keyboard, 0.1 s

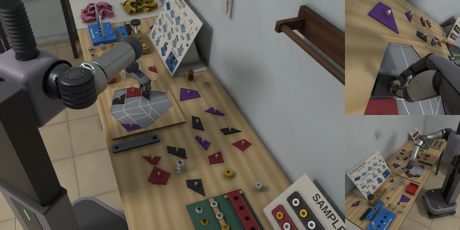R -134 978 1211, 1 100 1, 81 0 -59, 2, tips 12 29 105, 13 51 105, 6 37 58, -9 35 52. Base. Camera 1002, -1 68 73, 100 1 0

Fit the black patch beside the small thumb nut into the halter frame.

> a1 f1 w1 x2
